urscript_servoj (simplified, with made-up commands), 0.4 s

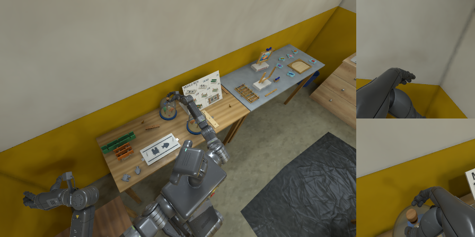R joints 36 32 -2 72 39 -52 52, 661 -406 1006, 53 55 -65, 72 -70 0, 50, tips 15 14 125, 24 75 126, 6 83 124, -10 41 61, -22 40 55. L joints 29 98 12 128 47 -94 123, 387 492 1386, 86 11 -50, -3 -97 -25, 96, tips 15 12 123, 21 -106 124, 4 -106 125, -13 -107 122, -28 -104 102. Torso joints 369. Base. Camera -91 214 2139, 40 -40 -83, -68 -74 3
right: servoj([0.6312, 0.5604, -0.0332, 1.2610, 0.6787, -0.9058, 0.8994])
right: rq_move(122)
right: set_thumb([0.015, 0.014, 0.125])
right: set_index([0.024, 0.075, 0.126])
right: set_middle([0.006, 0.083, 0.124])
right: set_ring([-0.010, 0.041, 0.061])
right: set_little([-0.022, 0.040, 0.055])
left: servoj([0.5005, 1.7036, 0.2082, 2.2272, 0.8140, -1.6443, 2.1460])
left: rq_move(0)
left: set_thumb([0.015, 0.012, 0.123])
left: set_index([0.021, -0.106, 0.124])
left: set_middle([0.004, -0.106, 0.125])
left: set_ring([-0.013, -0.107, 0.122])
left: set_little([-0.028, -0.104, 0.102])
set_torso([0.369])
set_base([0.000, 0.000, 0.0000])

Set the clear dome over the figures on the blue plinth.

right: servoj([0.6266, 0.5703, -0.0264, 1.2715, 0.6887, -0.9137, 0.8973])
right: rq_move(135)
right: set_thumb([0.015, 0.016, 0.124])
right: set_index([0.024, 0.076, 0.126])
right: set_middle([0.006, 0.077, 0.125])
right: set_ring([-0.010, 0.040, 0.064])
right: set_little([-0.021, 0.039, 0.059])
